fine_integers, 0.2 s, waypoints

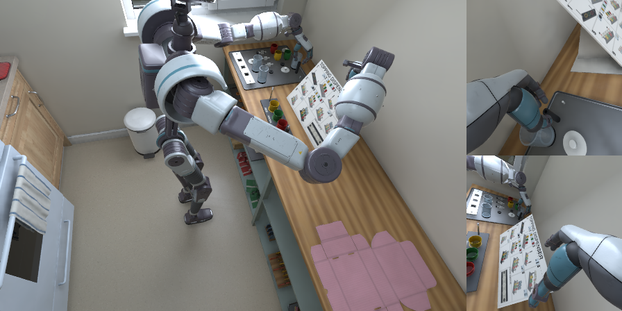R 723 -194 1230, 1 -1 -100, 64 77 0, 119, tips 21 -14 152, 30 130 154, 6 130 155. L 854 358 960, 0 1 -100, -72 69 0, 31, tips 21 -32 153, 30 -84 155, 6 -84 155. Base. Camera -134 -870 2012, 24 51 -83, 94 -34 7
72343,-19410,122966,10600,29481,-51,11900,2133,-1360,15191,2993,12959,15360,576,13027,15451,85352,35752,95966,-12304,28872,69,3089,2126,-3234,15325,2978,-8376,15473,584,-8351,15456,0,0,0

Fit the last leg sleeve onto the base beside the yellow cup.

72360,-19438,123020,10694,29446,-115,11900,2124,-1353,15192,2996,12954,15362,572,13022,15453,85354,35753,94066,-12308,28857,66,3080,2134,-3216,15326,2973,-8327,15470,586,-8359,15453,-88,-1,-3
